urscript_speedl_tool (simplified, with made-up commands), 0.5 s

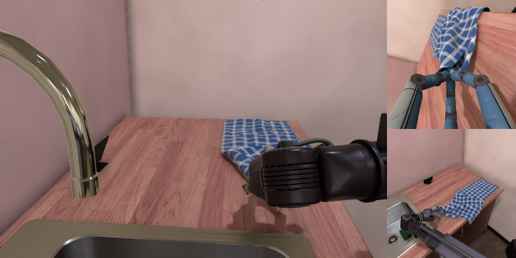R 140 307 659, 7 42 90, -3 91 -42, 3, tips 0 -11 144, 8 3 143, -8 3 144. Camera 369, 0 30 95, 100 1 0

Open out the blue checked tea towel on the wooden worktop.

speedl(in_tool([-0.008, 0.008, -0.017, 0.01, 0.00, 0.00]), a=5)
rq_move(255)
set_thumb([0.000, 0.000, 0.000])
set_index([0.000, 0.000, 0.000])
set_middle([0.000, 0.000, 0.000])
